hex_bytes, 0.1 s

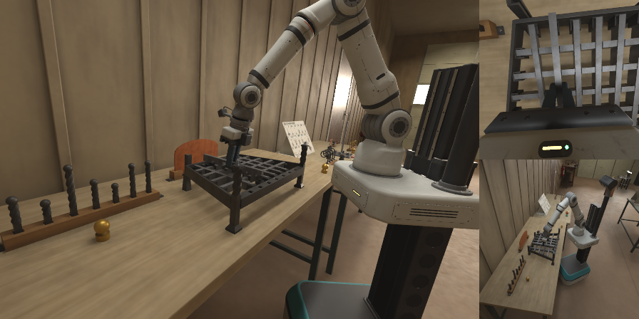R -14 205 722, -16 98 12, 61 0 79, 12. Base. Camera 329, 2 26 97, 100 -7 0

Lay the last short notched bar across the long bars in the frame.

7FB7FF81F800800800FFF800800800
